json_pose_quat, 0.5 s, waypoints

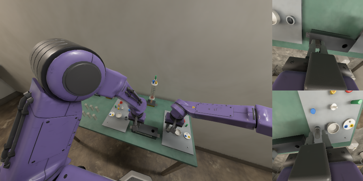R 450 -124 63, 0 0 -100, -4 -100 0, 30. L 410 88 73, 0 0 -100, -5 -100 0, 18. Base. Camera 131 21 644, 71 19 -68, 25 -97 0
{"right": {"position": [0.450, -0.124, 0.063], "rotation": [0.001, -1.000, 0.022, 0.001], "gripper": 0.030}, "left": {"position": [0.410, 0.088, 0.073], "rotation": [0.002, -1.000, 0.025, 0.000], "gripper": 0.018}, "base": [0.000, 0.000, 0.000]}

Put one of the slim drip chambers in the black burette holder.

{"right": {"position": [0.450, -0.124, 0.061], "rotation": [0.002, -1.000, 0.022, 0.001]}, "left": {"position": [0.411, 0.089, 0.062], "rotation": [0.001, -1.000, 0.025, -0.003], "gripper": 0.014}}
